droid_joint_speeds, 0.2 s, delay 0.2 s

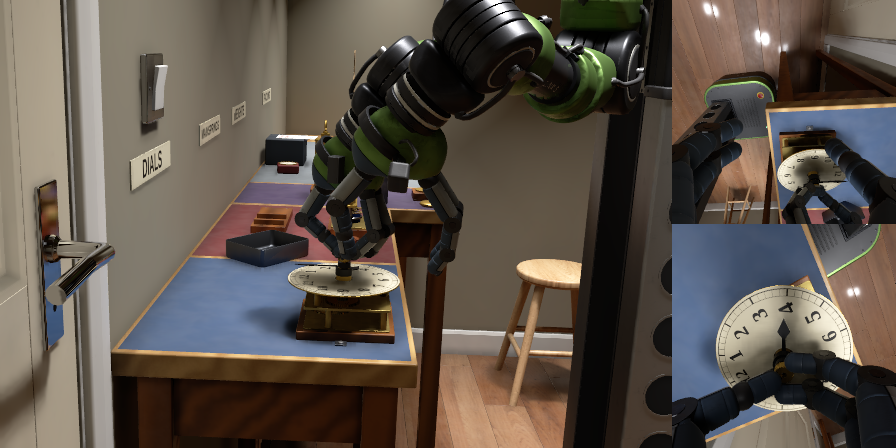R joints -66 27 58 -41 -87 -85, 369 242 86, 1 0 -100, -90 44 -1, 0, tips 0 -11 126, 12 9 134, -12 -1 127. L joints 54 -11 113 43 -93 125, 328 405 142, -1 -24 -97, 98 -19 3, 74, tips 0 46 146, 12 -45 147, -12 -46 146. Torso joints 816. Base. Camera 417 1187 349, -4 -97 -23, -100 3 3

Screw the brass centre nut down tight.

[0.00, 0.01, -0.02, 0.00, 0.01, 0.00, 0.84, 0.000, -0.030, 0.009, 0.000, 0.032, -0.009, 0.000, 0.067, 0.009, 0.00, 0.01, -0.01, 0.00, 0.00, 0.00, 0.41, 0.000, 0.000, 0.000, 0.000, 0.000, 0.000, 0.000, 0.000, 0.000, 0.000, 0.000, 0.000, 0.00]
